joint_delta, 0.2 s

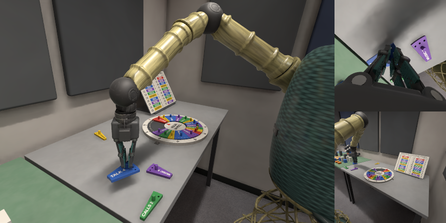R joints 124 -7 53 91 -49 -55 132, 651 259 73, 0 1 -100, -86 -51 0, 10. Torso joints 559. Camera 353 644 417, 36 -87 -33, -92 -40 5

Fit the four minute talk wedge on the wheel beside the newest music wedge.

R493540515518473481386490
